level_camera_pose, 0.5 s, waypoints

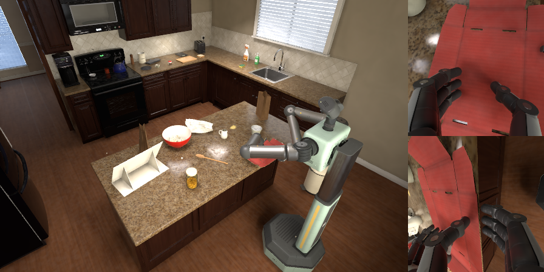R 666 1374 1585, -39 79 48, 50 62 -61, 20, tips 0 -20 145, 23 18 147, 0 18 147, -23 18 146. L 511 1361 1635, 27 84 47, 70 16 -70, 52, tips 0 35 145, 23 -34 147, 0 -34 147, -23 -34 146. Base. Camera 2303, 0 59 81, 100 0 0
R666844646461579548550562439020t500500500i500500500m500500500r500500500 L628840659527584547570516430052t500500500i500500500m500500500r500500500 B500500500

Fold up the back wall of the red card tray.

R664841650469586539554550433019 L628844659526584547570517431055t500504502m500499500r500499500
